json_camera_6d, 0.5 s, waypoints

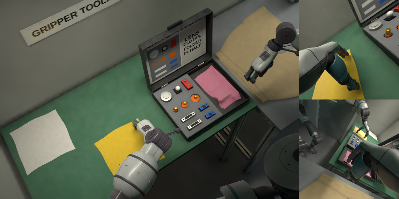R 519 -110 1603, 4 49 87, -83 50 -24, 34, tips 22 30 153, 30 85 154, 6 85 155. L -9 177 1580, 2 47 88, 59 71 -39, 119, tips 26 10 152, 30 -129 154, 5 -131 155. Base. Camera 1490, -4 -49 -87
{"right": {"position": [0.519, -0.110, 1.603], "rotation": [0.551, 0.713, -0.433, -0.834, 0.497, -0.242], "gripper": 0.034, "thumb": [0.022, 0.030, 0.153], "index": [0.030, 0.085, 0.154], "middle": [0.006, 0.085, 0.155]}, "left": {"position": [-0.009, 0.177, 1.580], "rotation": [0.806, -0.532, 0.260, 0.592, 0.706, -0.389], "gripper": 0.119, "thumb": [0.026, 0.010, 0.152], "index": [0.030, -0.129, 0.154], "middle": [0.005, -0.131, 0.155]}, "base": [0.000, 0.000, 0.000]}

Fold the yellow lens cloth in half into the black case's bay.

{"right": {"position": [0.518, -0.114, 1.595], "rotation": [0.551, 0.713, -0.434, -0.834, 0.497, -0.241], "gripper": 0.034, "thumb": [0.021, 0.030, 0.153], "index": [0.030, 0.085, 0.154], "middle": [0.006, 0.086, 0.155]}, "left": {"position": [-0.009, 0.174, 1.574], "rotation": [0.805, -0.533, 0.260, 0.593, 0.707, -0.386], "gripper": 0.119, "thumb": [0.022, 0.014, 0.152], "index": [0.030, -0.130, 0.154], "middle": [0.005, -0.130, 0.155]}, "base": [0.000, 0.000, 0.000]}
